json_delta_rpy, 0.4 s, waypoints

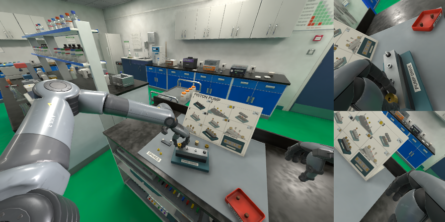R 516 -281 224, 0 0 -100, 100 0 0, 57, tips 17 10 124, 27 83 125, 6 84 125, -16 84 121. L 550 140 109, -4 9 -100, -43 90 10, 15, tips 17 -28 123, 25 -59 124, 6 -60 124, -13 -42 57. Base. Camera 133 35 584, 78 34 -52, 40 -92 0

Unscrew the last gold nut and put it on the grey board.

{"right": {"position": {"x": -0.1, "y": 0.3, "z": 0.1}, "rotation": {"roll": 0.0, "pitch": -0.1, "yaw": 0.0}, "thumb": {"thumb_x": 0.1, "thumb_y": -0.3, "thumb_z": 0.0}, "index": {"index_x": 0.1, "index_y": 0.2, "index_z": 0.0}, "middle": {"middle_x": 0.0, "middle_y": -0.4, "middle_z": 0.1}, "ring": {"ring_x": -0.1, "ring_y": -0.4, "ring_z": 0.0}}, "left": {"position": {"x": -0.8, "y": 0.0, "z": -0.1}, "rotation": {"roll": -0.3, "pitch": 0.2, "yaw": 34.6}, "grip": 0.00, "thumb": {"thumb_x": 2.0, "thumb_y": -17.1, "thumb_z": -5.1}, "index": {"index_x": -1.1, "index_y": 10.1, "index_z": -3.6}, "middle": {"middle_x": 0.0, "middle_y": 10.2, "middle_z": -4.3}, "ring": {"ring_x": 0.1, "ring_y": -0.1, "ring_z": -0.1}}, "base": {"forward": -0.1, "left": 0.0, "turn_left": 0.0}}
